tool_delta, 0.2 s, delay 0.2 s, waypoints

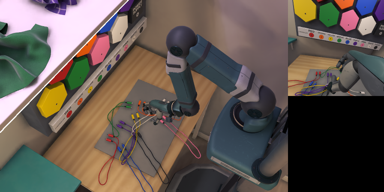R 38 1202 679, -45 87 -21, -58 -10 80, 18, tips 17 24 106, 17 69 107, 6 44 74. Base. Camera 1493, 1 83 55, 100 -1 0

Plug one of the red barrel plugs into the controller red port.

R505504498501501502497t500502500i501497500m500500500
